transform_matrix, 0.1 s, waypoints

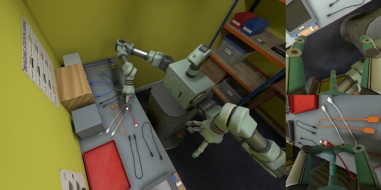R 429 -100 899, 33 50 -80, -45 -67 -60, 2, tips 0 -8 130, 9 3 132, -9 3 132. L 270 335 1126, 0 0 -100, 0 -100 0, 142, tips 0 82 147, 71 -41 147, -71 -41 147. Base. Camera 630 325 1714, -34 -45 -82, -86 50 9
right matrix: 0.831 -0.446 0.331 0.429 -0.556 -0.666 0.498 -0.100 -0.002 -0.598 -0.801 0.899; gripper: 0.002; thumb: 0.000 -0.008 0.130; index: 0.009 0.003 0.132; middle: -0.009 0.003 0.132
left matrix: 1.000 0.000 0.001 0.270 0.000 -1.000 0.002 0.335 0.001 -0.002 -1.000 1.126; gripper: 0.142; thumb: 0.000 0.082 0.147; index: 0.071 -0.041 0.147; middle: -0.071 -0.041 0.147
base: 0.000 0.000 0.000

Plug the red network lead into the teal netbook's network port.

right matrix: 0.746 -0.529 0.405 0.441 -0.666 -0.585 0.463 -0.145 -0.008 -0.615 -0.789 0.897; gripper: 0.000; thumb: 0.000 -0.003 0.127; index: -0.002 -0.001 0.124; middle: 0.002 -0.001 0.124
left matrix: 1.000 0.000 -0.002 0.270 0.000 -1.000 -0.003 0.335 -0.002 0.003 -1.000 1.125
